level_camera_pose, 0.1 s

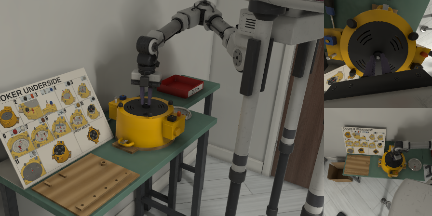R -42 535 1264, 0 100 0, 99 0 -17, 17. Base. Camera 1447, 2 41 91, 100 -4 0
R490634566500600500599500483017 B500500500

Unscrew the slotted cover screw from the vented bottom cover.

R490634566500600500599500483003
